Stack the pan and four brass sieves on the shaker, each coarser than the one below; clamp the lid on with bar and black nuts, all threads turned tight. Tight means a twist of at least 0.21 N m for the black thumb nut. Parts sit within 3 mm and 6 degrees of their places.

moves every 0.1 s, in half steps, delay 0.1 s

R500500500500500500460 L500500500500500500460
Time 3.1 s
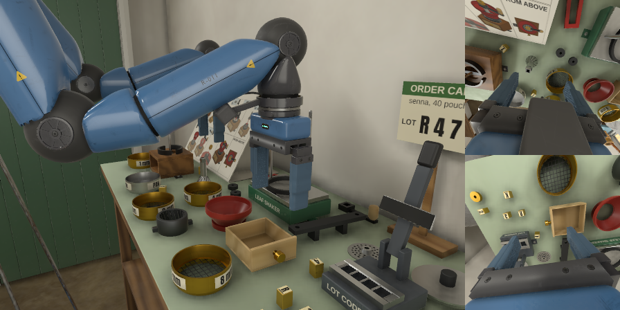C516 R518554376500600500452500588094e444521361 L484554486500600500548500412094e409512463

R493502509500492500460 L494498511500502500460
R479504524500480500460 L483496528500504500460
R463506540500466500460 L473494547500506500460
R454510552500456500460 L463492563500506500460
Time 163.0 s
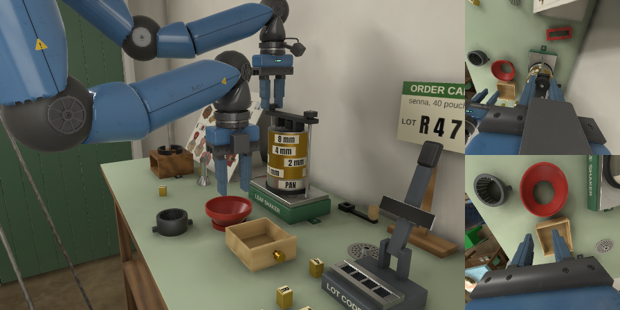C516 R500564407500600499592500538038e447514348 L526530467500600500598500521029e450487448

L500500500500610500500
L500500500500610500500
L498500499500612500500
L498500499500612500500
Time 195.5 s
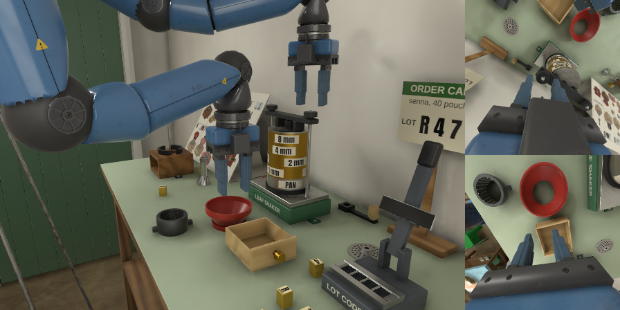C516 R500564407500600499592500538038e447514348 L544521433504600500419504559040e462474432

L507416501501500473500
L506422499500500474500
L506432499500500477500
L504450501499500482500
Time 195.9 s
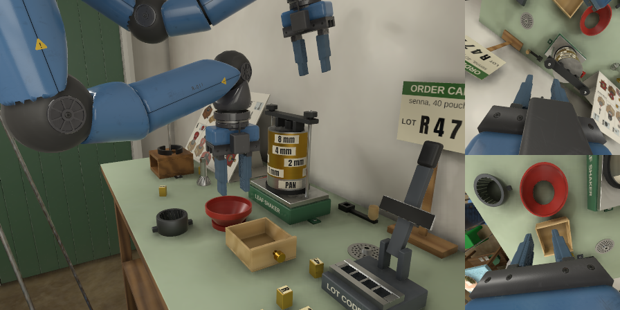C516 R500564407500600499592500538038e447514348 L545504433524597500422519559040e459479432

L503464500500500487500
L503480500501500493500
hold
hold
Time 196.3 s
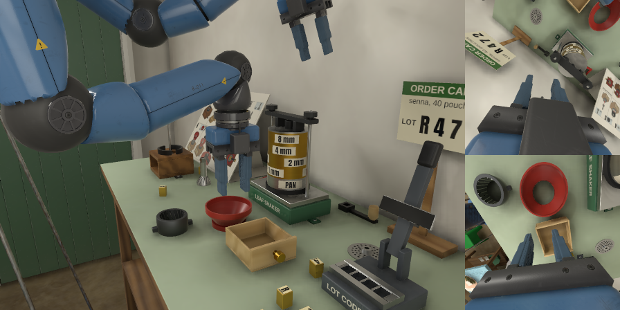C516 R500564407500600499592500538038e447514348 L546499433530595500423524559040e458480432

hold
hold
hold
hold
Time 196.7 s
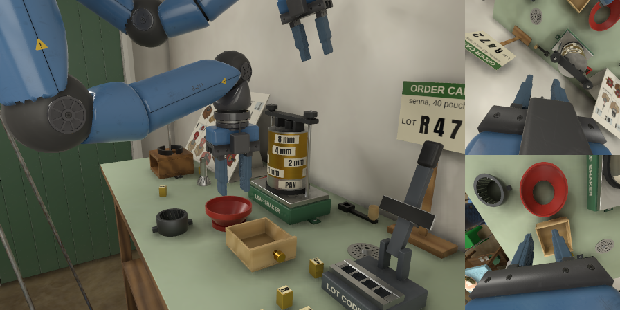C516 R500564407500600499592500538038e447514348 L546499433530595500423524559040e458480432

hold
hold
hold
hold
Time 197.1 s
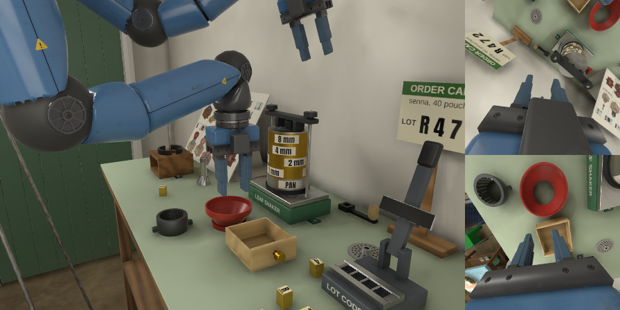C516 R500564407500600499592500538038e447514348 L546499433530595500423524559040e458480432

done
